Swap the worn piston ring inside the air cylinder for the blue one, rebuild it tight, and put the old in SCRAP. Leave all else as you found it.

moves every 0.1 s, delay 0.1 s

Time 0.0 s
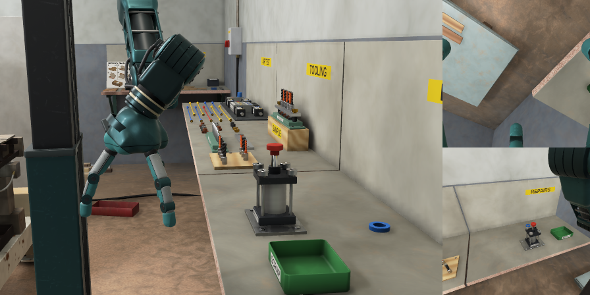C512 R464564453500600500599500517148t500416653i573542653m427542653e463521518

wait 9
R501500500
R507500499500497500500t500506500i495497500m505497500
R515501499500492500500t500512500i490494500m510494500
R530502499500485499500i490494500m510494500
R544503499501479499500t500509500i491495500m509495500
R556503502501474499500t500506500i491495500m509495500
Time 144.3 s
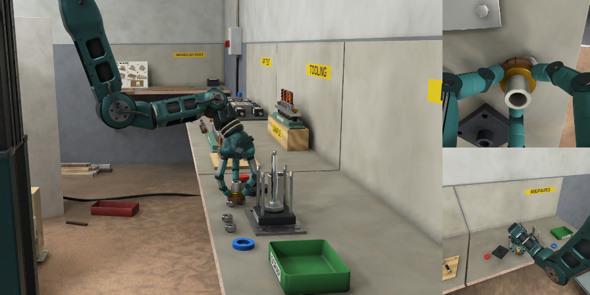C512 R510596592500600500412500548037t500475652i524514652m476514652e433540576

R489489520
R485495526500501500500t500509497i488494495m511494496
R483502530500502500500t500510496i487493494m512493495
R483509529i486493494m513493495
R486515524500502500500t500510496i486493494
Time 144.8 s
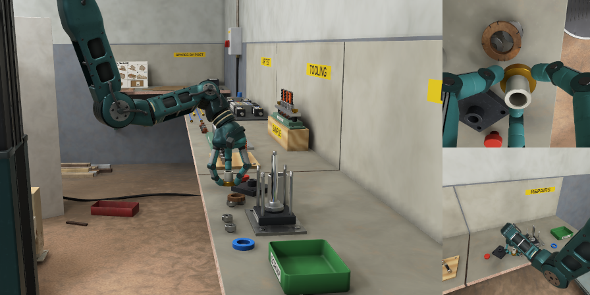C512 R503593604500600500413501550036t500476652i524514652m476514652e431540579

R491520516i486493494
R495523510501502500500i486493494
R498519504
R499513501
R500506500
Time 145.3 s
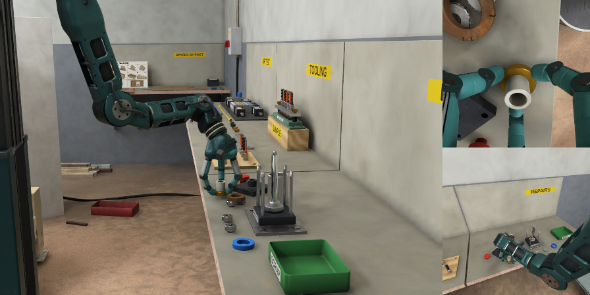C512 R499604610500600500415500552036t500476652i524514652m476514652e431540581

hold
Ri486493494m513494495
Ri486493494m513494495
Rt500508497i489495496m510495496
Rt500503499i496498499m503498499
Rt500499500i501500500m499500500
Rt500499500i501501500m499501500
Rt500498500i502501500m499501500
Rt500498500i502501500m498501500
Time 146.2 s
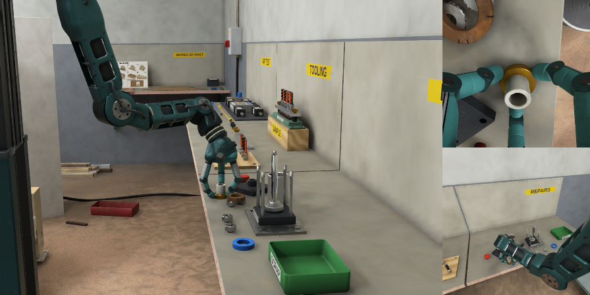C512 R499604610501600500415500552041t500474652i526515652m474515652e431540581

Rt500492500i505503500m495503500
Rt500489500i507504500m492504500
Ri505503500m494503500
Ri503502500
hold
hold
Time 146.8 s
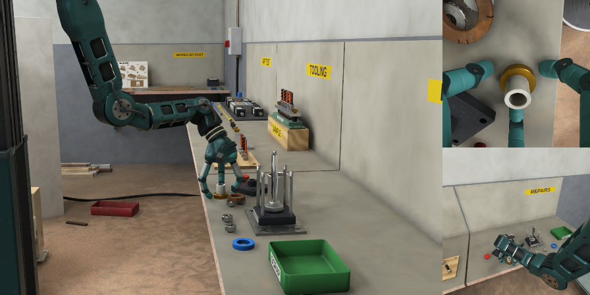C512 R499604610501600500415500552059t500462652i532519652m467519652e431540581

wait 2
R500497500
R500489500500498500500
R500481499500496500500
R502476496500490500500
R505476491499485500500
R508480484500482501500
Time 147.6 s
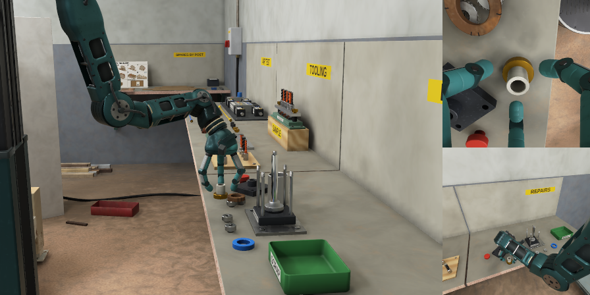C512 R500596609501600500410501543059t500462652i533519652m467519652e429540579

R512486479500482501500
R516493472500482500500
R518499468500481500500
R515505471500482500500
R512510478500484499500
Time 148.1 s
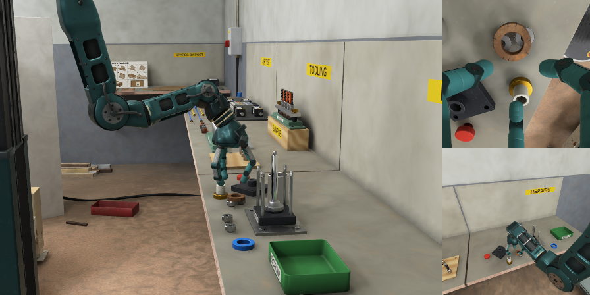C512 R507591596500600500401500510059t500462652i533519652m467519652e429541573

R506511488500487499500
R502509495500491500500
hold
hold
hold
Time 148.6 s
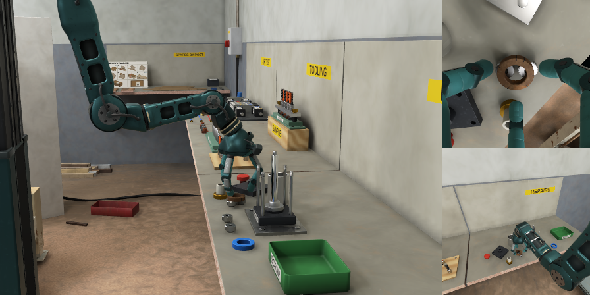C512 R509595591500600500400500493059t500462652i533519652m467519652e428541572

R500500500
hold
R500504501
R500510502500499500500
R499512502
R499511501
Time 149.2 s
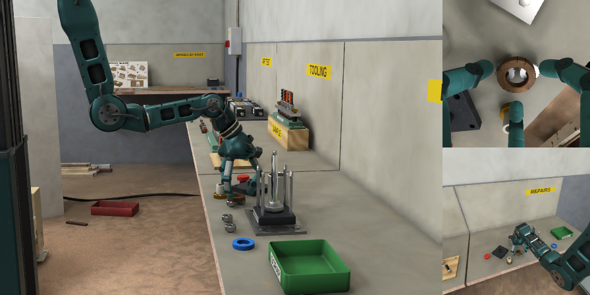C512 R509599592500600500400500493059t500462652i533519652m467519652e428541572

R500507500
R500503499
hold
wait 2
Rt500505500i496498500m504498500
hold
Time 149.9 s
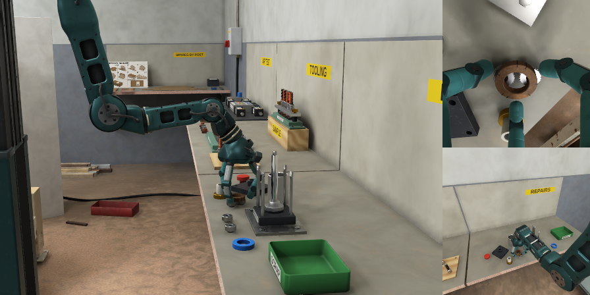C512 R509601591500600500400500493059t500462652i532519652m467519652e428541572

Rt500505500i496498500m504498500
Rt500505500i496498500m504498500
Rt500505500i496498500m504498500
Rt500505500i496498500m504498500
Rt500499500i500500499m504498500
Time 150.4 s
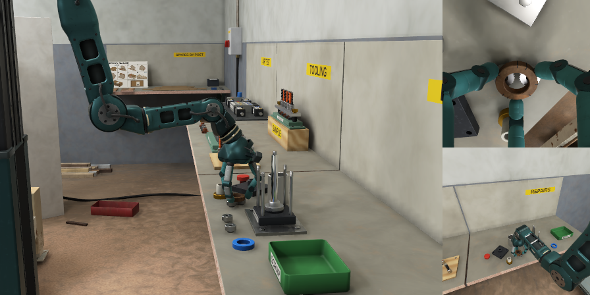C512 R509601591500600500400500493046t500470653i528516653m473516652e428541572

Rt500503499i496497499m503498499
Rt500507497i490494496m508495496
Rt500512496i485491495m513493495
Rt500512496
hold
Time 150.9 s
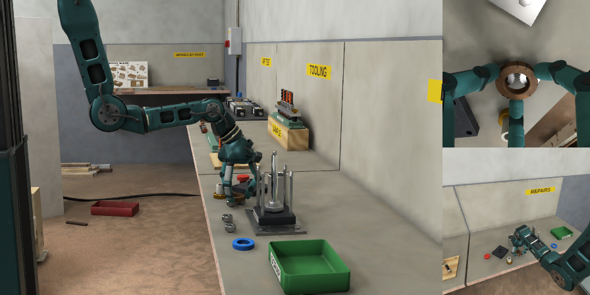C512 R509601591500600500400500493043t500471652i526515652m474515652e428541572

Rm512493495
Ri486492494
hold
R500493500500501500500
R500481499500504500500
R502468495500507500500
R504458489499509500500
R506453482499510500500
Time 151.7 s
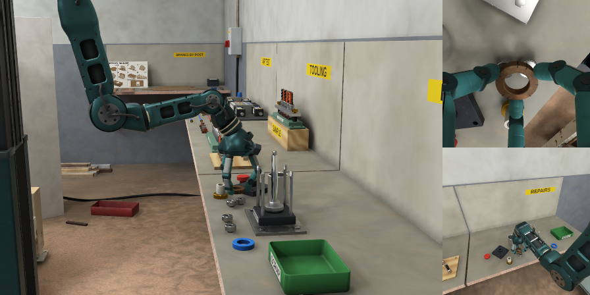C512 R510591590500600500400500500043t500471652i526515652m474515652e429541572

R508455475500511500500
R510460469500511500500
R512463464500510500500
R513467461500509501500
R513470458500508501500
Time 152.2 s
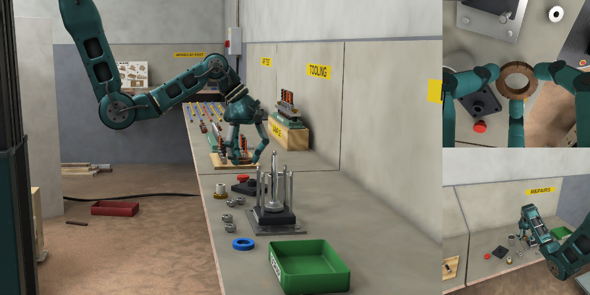C512 R514569574501600500402501519043t500471652i526515652m474515652e438539570

R514473456499508500500
R514476455499508500500
R515478454499508500500
R515480454500509500500
R515482453500510500500
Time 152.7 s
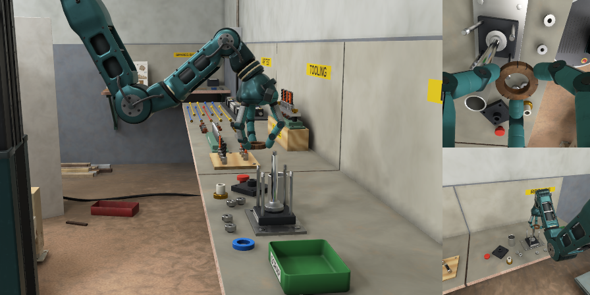C512 R521555550500600500406500534043t500471652i526515652m474515652e451533561

R515484452499511500500
R515484452499511500500
R515484452500510500500
R515485452500509500500
R515485452499508499500i487491494
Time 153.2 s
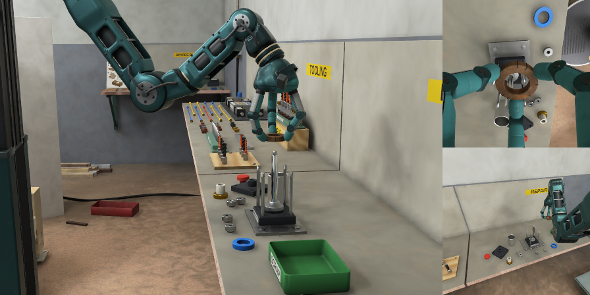C512 R529546524500600501414499551043t500471652i526515652m474515652e463524549

R515485452499508499500i487491494
R515484452499508500500i487491494
R516485452499507500500i487491495
R516487452500506499500i487491495
R514492454500505499500i487491495
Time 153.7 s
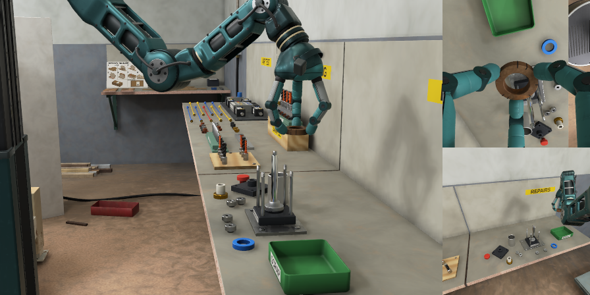C512 R537539498500600500422500563043t500471652i526515652m474515652e472509535

R513500458499504499500i487491495
R510509468499503500500i487491494
R506516482499503500500i487491494
R503515494499503499500i487491494
R501509500i487491495
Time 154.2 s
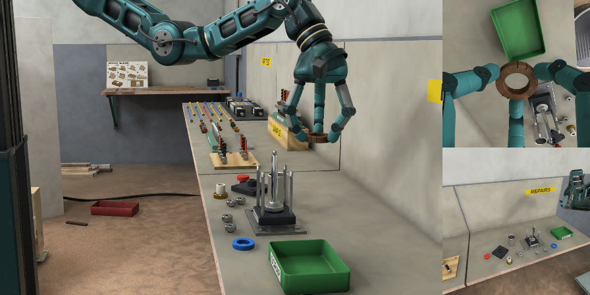C512 R542542481499600500427499568043t500471652i526515652m474515652e475500527

Ri487491495
Ri487491495
Ri487490495
R500501500i487490495
R500505500i487490495e500505500
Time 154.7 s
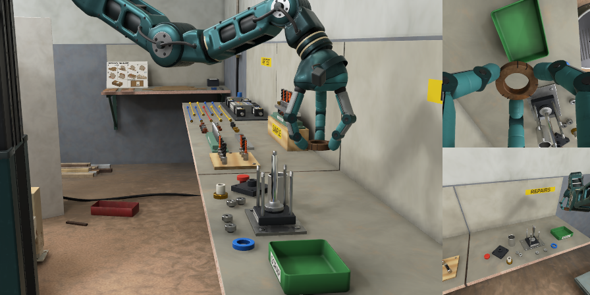C512 R542543481500600500428501569043t500471652i526515652m474515652e474501528

R500511500i487490495e500511499
R500517500i487490494e500517500
R500521500i487490494e500520500
R500525500i487490494e500521500
R500523500i487490495e500520500
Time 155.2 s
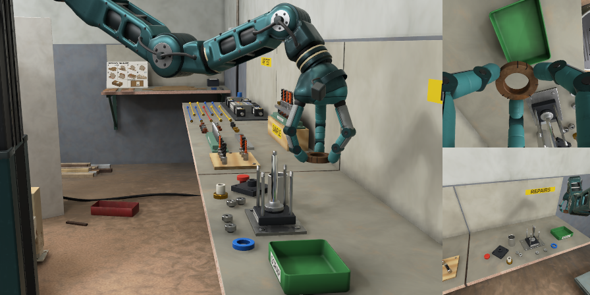C512 R542552481500600500428500569043t500471652i526515652m474515652e474509528

R500520500i487490495e500519500
R500517500i487490495e500519500
R500519501i487490495e500520500
R500519500i487490495e500520500
R500520500i487490494e500519500
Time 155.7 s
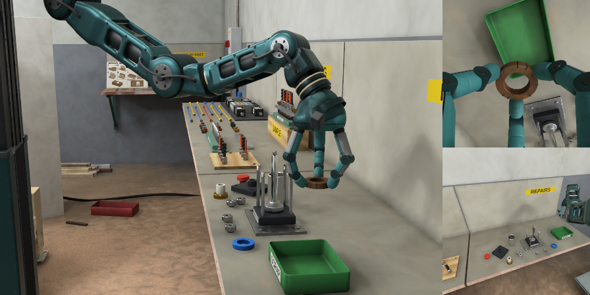C512 R542563481500600500428501569043t500471652i526515652m474515652e474520528

R500519500i487490494e500518500
R500516500i487490494e501518500
R500518500i488490495e501519500
R500519500i488490495e500520500
R500519501i488490495e500520500
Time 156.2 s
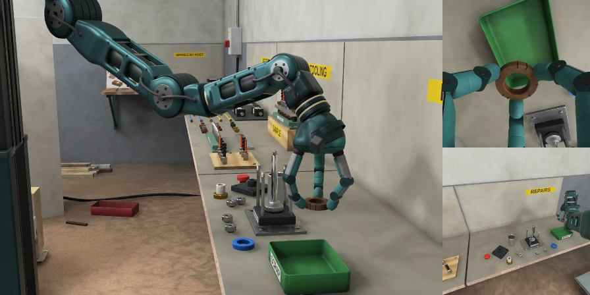C512 R542573481500600500428501569043t500471652i526515652m474515652e474530528

R500519500i488490495e500520500
R500520500i488490495e500520500
R500520500i488490495e500520500
R500519500i488490495e500520500
R500517500i488490495e501519499
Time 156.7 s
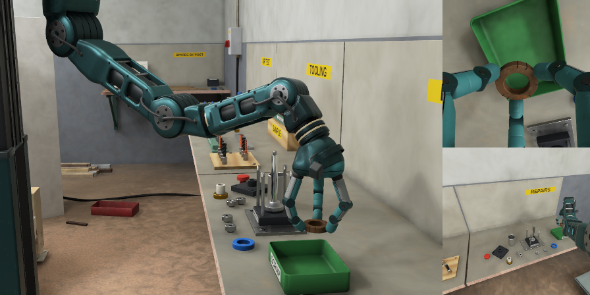C512 R542584481500600500428501569043t500471652i526515652m474515652e474541528

R500511500i488490495e501516499
R500505500i488490495e501509499
Ri488490495
Ri488489495
R499501501i488489495
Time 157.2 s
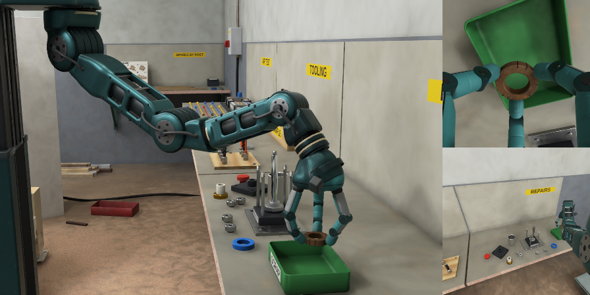C512 R542588481500600500428501569043t500471652i526515652m474515652e475545528

Ri488489495
Ri488489495
R499508500i488489495
R498519501501500501500i488489495
R498528501i488489495
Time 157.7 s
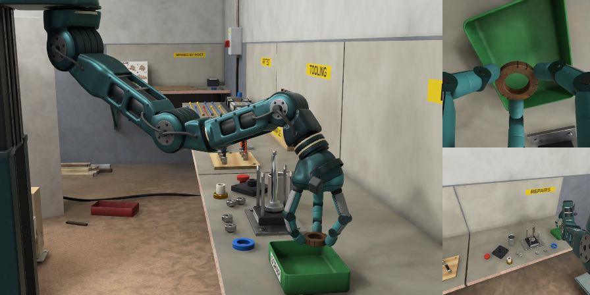C512 R542590481500600500428500569043t500471652i526515652m474515652e474546528

R500530500i488489495
R500527500i488489495
R500520500i488489495
R499512500i488489495
Ri488489495
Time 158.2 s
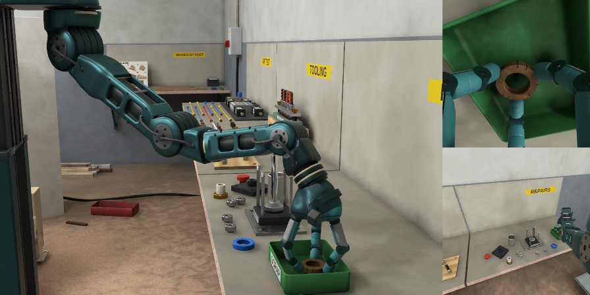C512 R541604481499600501428499569043t500471652i526515652m474515652e473548528

Ri488489495
Ri488489495
Rt500510496i489490495m510493496
Rt500505498i495495498m505497498
Rt500499500i500500501m499500500
Rt500499500i501501500
Rt500498500i502501500m499501500
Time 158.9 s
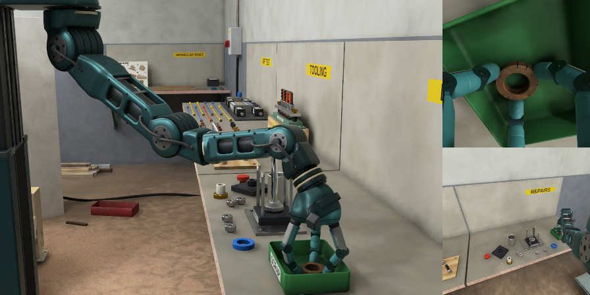C512 R541604481500600500428499569046t500469652i527516653m473516652e473548528

Rt500498500i502501500m498501500
Rt500496500i504502500m497502500
Rt500494500i505503500m496502500
Rt500493500i506503500
Ri505503500
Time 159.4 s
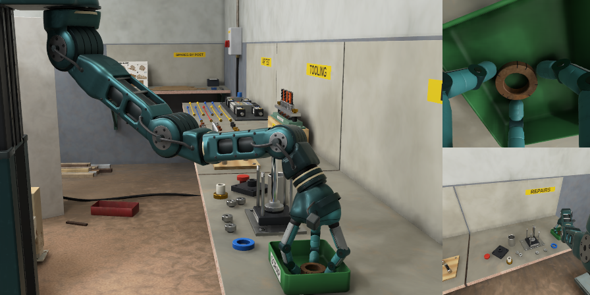C512 R541604481500600500428499569056t500464652i532518652m469518652e473548528

Rt500496500
Rt500497501
Rt500501500i498499500m502499500
Rt500507499i491495498m508495498
Rt500511497i486492496m513492496
Rt500512497i486492496m512493496
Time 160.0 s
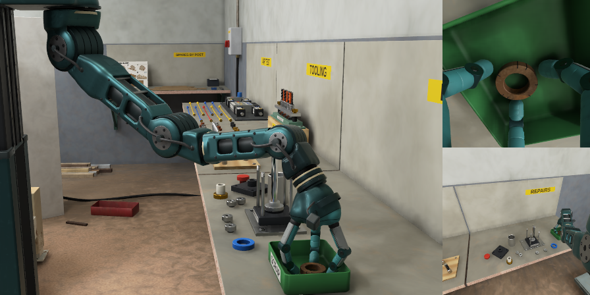C512 R541604481500600500428499569046t500466651i527516651m475515651e473548528

R501498500t500497501i505503502m493504502
R500493500t500495502i507504503m490506503e500494500
R500488500t500494502i508505502m489506502e500488500
R500483500t500497501i504502501m495503501e500483500
R500477500t500499500i501500500m499500500e500481500
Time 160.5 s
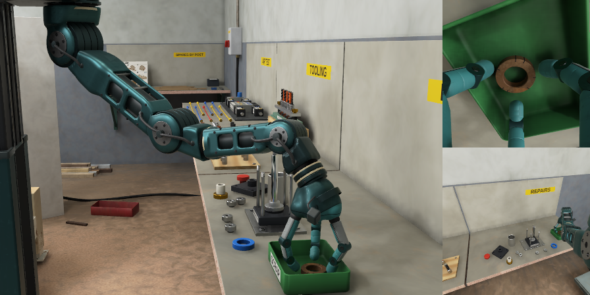C512 R541599481500600500428499569061t500462653i533519653m466520653e473544528

R500475501t500501500i499499500m502499500e500481500
R500478501e500481500
R500481500e500481500
R500482500e500481500
R500482500e500481500
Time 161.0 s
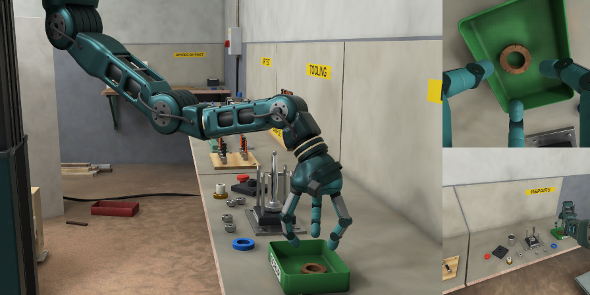C512 R541588481500600500428499569058t500463653i532519653m468519653e473534528

R500482500e499481500
R500481500e499481500
R500481500e499481500
R500481500e499481500
R500481500e499481500
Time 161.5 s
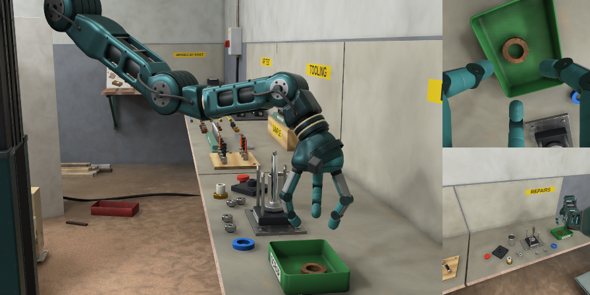C512 R541577481500600500428499569058t500463653i532519653m468519653e473523528

R500481500e499481500
R500481500e499481500
R500481500e499481500
R500481500e499481500
R500482500e499481500
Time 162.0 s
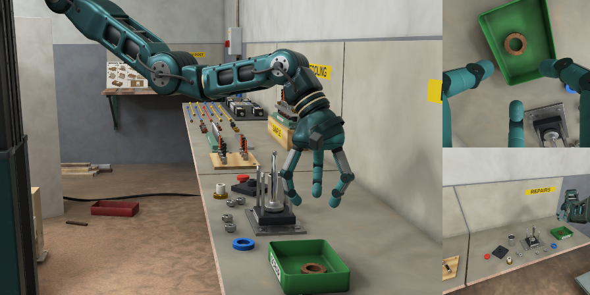C512 R541567481500600500428499569058t500463653i532519653m468519653e473513528

R500481500e499481500
R500482501e499482501
R500486501e499482501
R500492500e499486500
Re499493500
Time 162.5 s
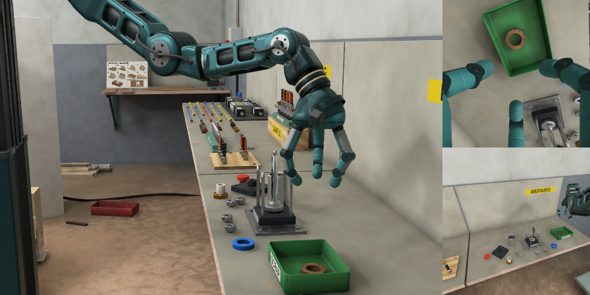C512 R541559481500600500428499569058t500463653i532519653m468519653e473504528

hold
hold
R497494504500503500500t500499500m499500500
R492491509500506500500
R484503519500508500500
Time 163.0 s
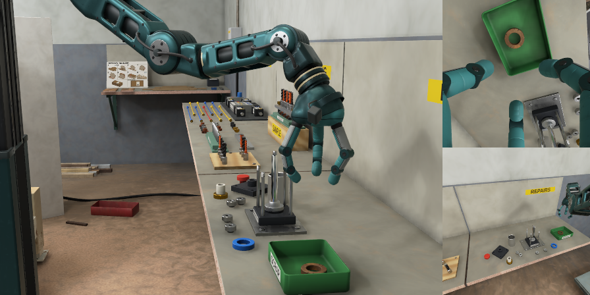C512 R540557483500600500431500572058t500462653i532519653m468519653e472506530

R476519528500510500500
R471530533500511500500
R470533534500511500500
R470534534500511501500
R471534533500510501500
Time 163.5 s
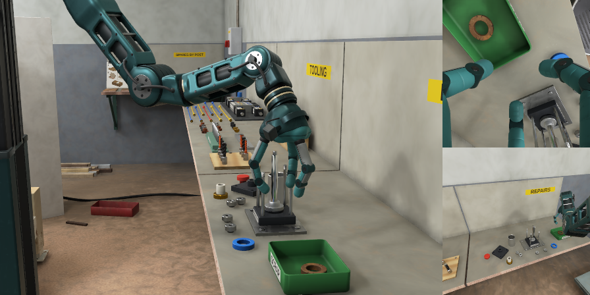C512 R526572500500600500446500584059t500462653i532519653m467519653e458526544

R471535533500510500500
R472537532500510500500
R475540529500510501500
R479541524500511501500
R486536515500510500500
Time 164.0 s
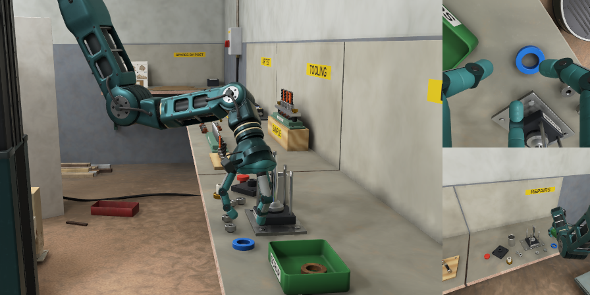C512 R512592516500600500463500593059t500462653i532519653m467519653e444536555

R494528507500508500500
R498515502
R500505501
R500500500
hold
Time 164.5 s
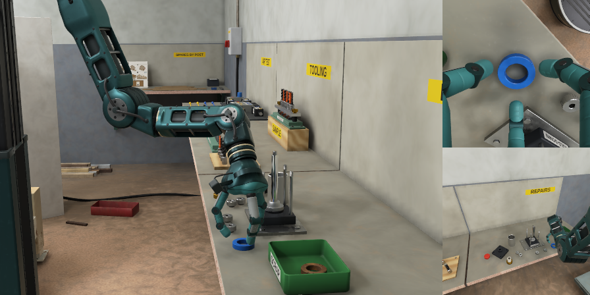C512 R510600518500600500470500595059t500462653i532519653m467519653e443537556

hold
hold
R501506500
R500512500
R500512500
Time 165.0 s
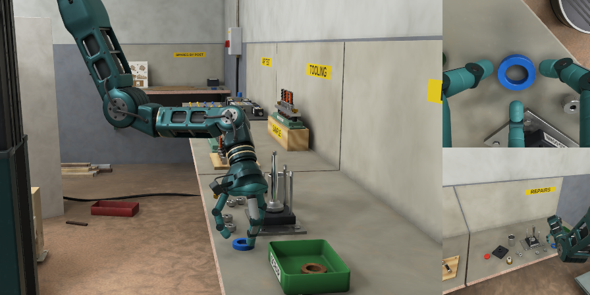C512 R510602518500600500470500595059t500462653i532519653m467519653e443536556

R500509500
hold
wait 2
Rt500503500i497498500m503498500
Rt500506500i495497500m505497500
hold
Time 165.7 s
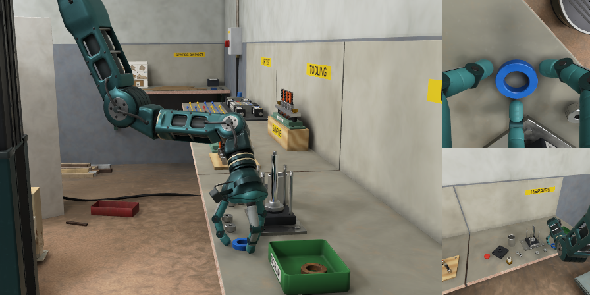C512 R510605518500600500470500595056t500463653i531518653m468518653e443536556

Rt500506500i495497500m505497500
Rt500506500i495497500m505497500
Rt500503500i495497500
Rt500503499i497498499m502499499
Rt500507497i491495496m508496497
Rt500511496i486492494m513493495
Rt500512495i485491493m515492494
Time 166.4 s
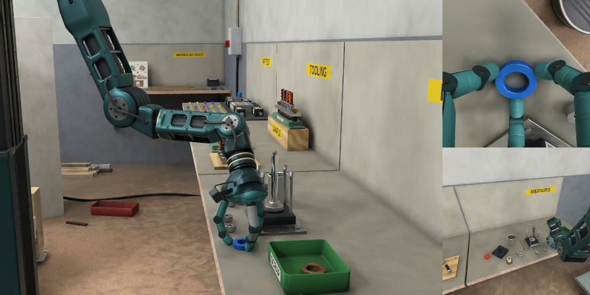C512 R510605518500600500470500595044t500470653i526515653m474515653e443536556

R500500500
Rt500511496
hold
hold
R500486501
R500471503
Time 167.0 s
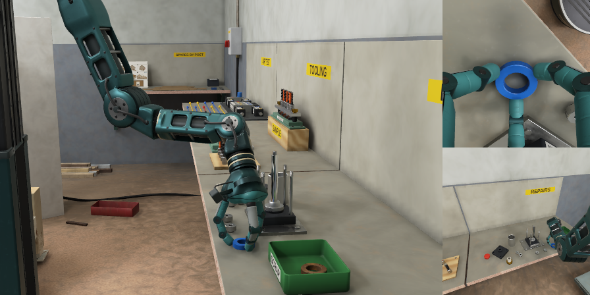C512 R510604518500600500470500595043t500471652i526515652m474515652e443536556

R500459508
R499453514
R499453524
R499459534
R499468543
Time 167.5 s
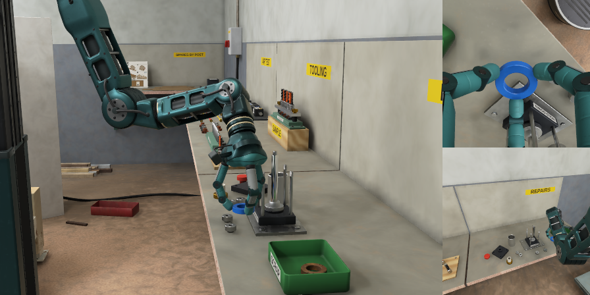C512 R510582526500600499470501595043t500471652i526515652m474515652e442537560

R499477549
R499486553
R499493554
R499498555
R499502555501500500500
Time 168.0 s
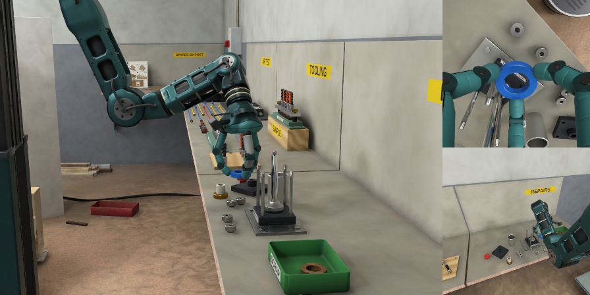C512 R510573553500600499470501595043t500471652i526515652m474515652e442537569

R499507554
R499512553
R499519550
R498526546
R499535537
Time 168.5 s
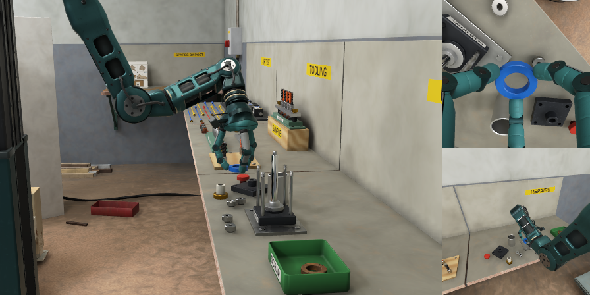C512 R510579581500600499470501595043t500471652i526515652m474515652e443536578

R500540527
R500536514
R499527505
R499514501
hold
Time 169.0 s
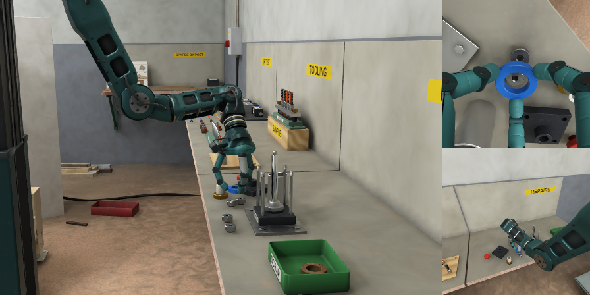C512 R509597591500600500470500595043t500471652i526515652m474515652e444536581

R500500500
hold
R500501500
R500504500
R499507499
R499507499
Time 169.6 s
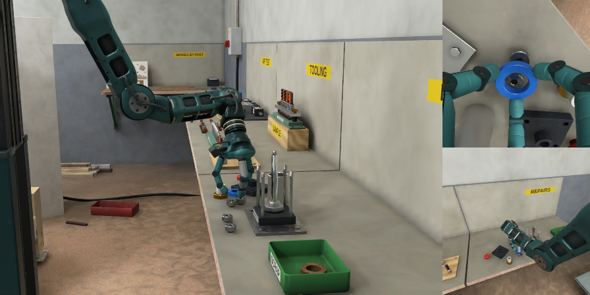C512 R509598591500600500470500595043t500471652i526515652m474515652e444536581

R499507500
hold
hold
hold
Rt500508498i489494496m511494496
Rt500503499i496498499m504498499
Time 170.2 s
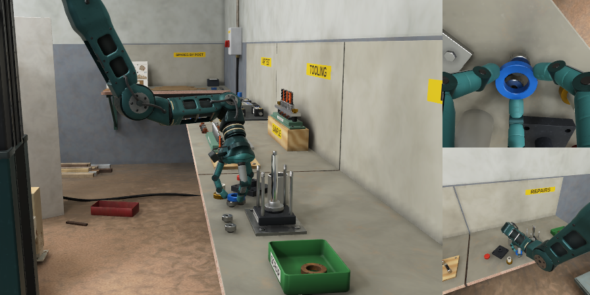C512 R509600591500600500470500595043t500471652i526515652m474515652e444536581

Rt500499500i501500500m499500500
Rt500499500m499501500
Rt500498500i501501500m498501500
Rt500498500i502501500m498501500
Rt500495500i505503500m495503500
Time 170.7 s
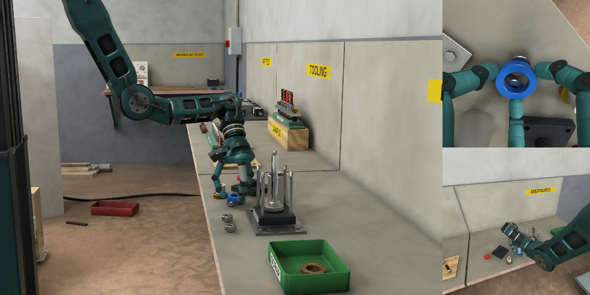C512 R509600591500600500470500595048t500468653i528516653m472516653e444536581

Ri504502500
Rm497502500
hold
hold
R500499500
R500497500500499500500
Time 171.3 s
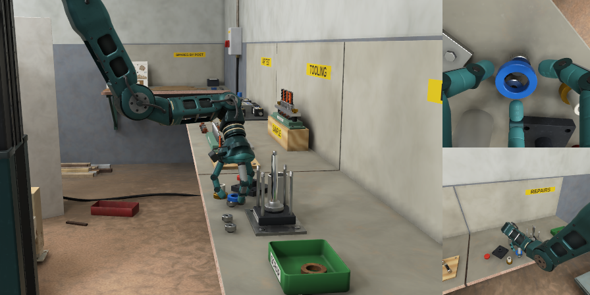C512 R509600591500600500470500595057t500463653i532518653m468518653e444536581

R500492500500495500500
R500487501500490500500
R498484503500486500500
R497483506500482500500
R495484509500480500500
